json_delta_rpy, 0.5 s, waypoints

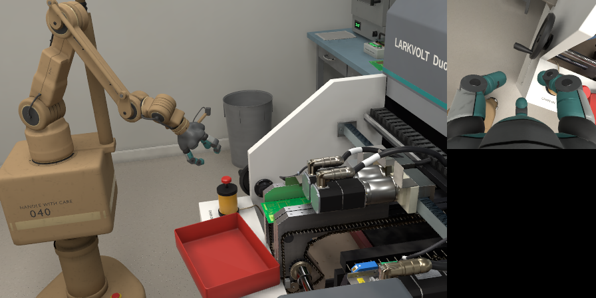R 248 548 161, -11 59 -80, 98 -6 -18, 56, tips 0 -38 120, 34 19 120, -34 19 120. Camera 1712 446 844, -90 10 -42, 14 99 -7

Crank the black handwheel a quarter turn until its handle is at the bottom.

{"arm": {"position": {"x": -48.6, "y": 73.1, "z": -42.3}, "rotation": {"roll": -12.8, "pitch": -17.8, "yaw": 0.8}, "grip": 0.38, "thumb": {"thumb_x": 0.0, "thumb_y": 1.3, "thumb_z": -0.4}, "index": {"index_x": -2.4, "index_y": -1.4, "index_z": 0.3}, "middle": {"middle_x": 2.4, "middle_y": -1.4, "middle_z": 0.3}}}
